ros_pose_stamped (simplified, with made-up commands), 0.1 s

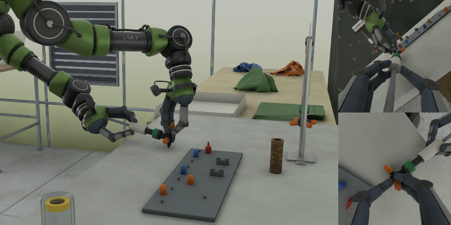R 541 -51 55, -18 17 -97, -44 87 23, 5, tips 0 -11 143, 12 7 144, -12 14 146. L 430 18 46, 89 -45 -9, -38 -61 -69, 10, tips 0 17 145, 12 -14 146, -12 -6 145. Base. Camera 454 -1258 380, 6 97 -22, 100 -6 1
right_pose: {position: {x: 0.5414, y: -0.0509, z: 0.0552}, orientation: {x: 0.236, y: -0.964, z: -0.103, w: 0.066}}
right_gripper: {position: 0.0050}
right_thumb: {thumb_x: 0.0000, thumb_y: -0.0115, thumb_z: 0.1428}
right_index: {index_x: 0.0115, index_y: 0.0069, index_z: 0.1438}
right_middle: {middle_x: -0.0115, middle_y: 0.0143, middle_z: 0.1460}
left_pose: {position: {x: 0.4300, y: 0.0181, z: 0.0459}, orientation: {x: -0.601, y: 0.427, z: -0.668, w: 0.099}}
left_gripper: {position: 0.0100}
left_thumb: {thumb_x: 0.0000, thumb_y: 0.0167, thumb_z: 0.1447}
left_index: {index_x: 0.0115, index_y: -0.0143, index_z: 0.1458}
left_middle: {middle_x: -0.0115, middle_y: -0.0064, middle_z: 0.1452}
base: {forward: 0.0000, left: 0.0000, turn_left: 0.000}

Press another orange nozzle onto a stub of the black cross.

right_pose: {position: {x: 0.5413, y: -0.0505, z: 0.0554}, orientation: {x: 0.237, y: -0.964, z: -0.103, w: 0.066}}
right_gripper: {position: 0.0229}
right_thumb: {thumb_x: 0.0000, thumb_y: -0.0195, thumb_z: 0.1448}
right_index: {index_x: 0.0115, index_y: 0.0228, index_z: 0.1458}
right_middle: {middle_x: -0.0115, middle_y: 0.0204, middle_z: 0.1461}
left_pose: {position: {x: 0.4295, y: 0.0180, z: 0.0465}, orientation: {x: -0.600, y: 0.427, z: -0.669, w: 0.099}}
left_gripper: {position: 0.0004}
left_thumb: {thumb_x: 0.0000, thumb_y: -0.0149, thumb_z: 0.1283}
left_index: {index_x: 0.0115, index_y: 0.0231, index_z: 0.1203}
left_middle: {middle_x: -0.0115, middle_y: 0.0085, middle_z: 0.1382}
